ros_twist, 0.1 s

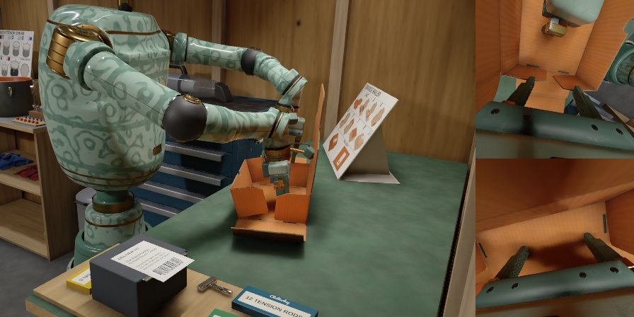R 536 -68 16, 18 1 -98, 6 -100 0, 109. L 496 83 96, -11 -2 -99, -99 -8 11, 75. Base. Camera 636 -1110 450, -21 93 -29, 97 22 3

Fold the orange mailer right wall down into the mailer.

right_twist: {linear: {x: 0.000, y: 0.000, z: 0.000}, angular: {x: 0.00, y: 0.00, z: 0.00}}
right_gripper: {position: 0.110}
left_twist: {linear: {x: 0.011, y: 0.003, z: -0.019}, angular: {x: 0.08, y: -0.34, z: 0.01}}
left_gripper: {position: 0.065}
cmd_vel: {linear: {x: 0.000, y: 0.000}, angular: {z: 0.00}}
